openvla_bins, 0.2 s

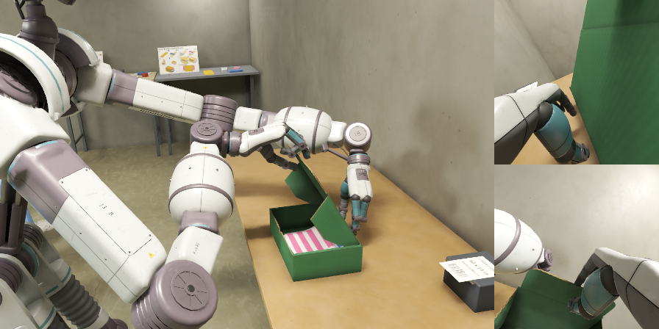R 136 -13 1087, 73 59 35, 68 -67 -30, 11, tips 22 36 153, 23 81 155, 8 54 93. L 294 167 1189, -15 93 32, -14 -34 93, 46, tips 21 -13 153, 21 -103 155, 9 -54 93. Base. Camera 666, -5 -93 -36

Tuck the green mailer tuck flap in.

130 130 129 128 128 128 25 128 128 128 128 128 128 128 128 128 127 131 125 128 128 128 98 128 128 128 128 128 128 128 128 128 128 128 128
